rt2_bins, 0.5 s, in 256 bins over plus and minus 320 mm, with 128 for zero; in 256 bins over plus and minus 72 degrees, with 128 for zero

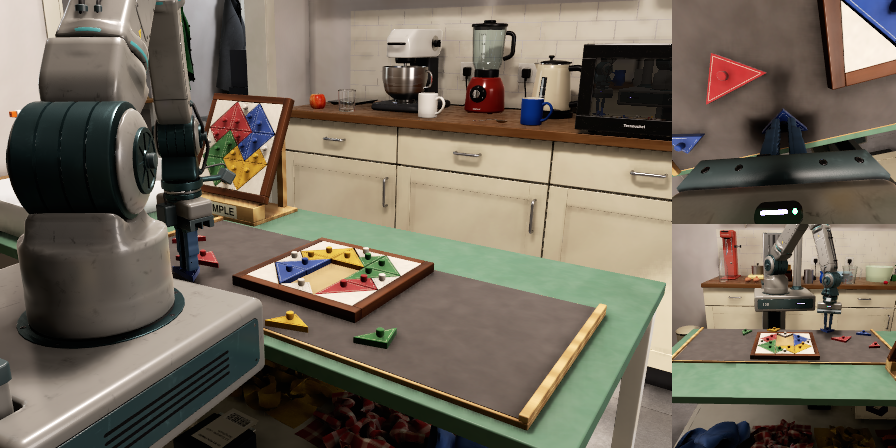R 422 219 46, 0 -1 -100, -29 -96 1, 10. Base. Camera -332 -496 423, 84 46 -29, 48 -88 0

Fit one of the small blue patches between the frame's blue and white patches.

0 137 101 142 129 128 80 254 128 128 128
